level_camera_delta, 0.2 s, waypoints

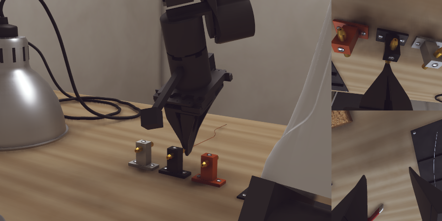R 294 134 479, -4 100 -4, -76 -1 66, 75. L 33 221 680, 19 93 32, -84 -2 54, 0. Camera 1050, 0 23 97, 100 0 0

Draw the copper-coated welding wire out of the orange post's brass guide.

R500500500 L500500500500500500517
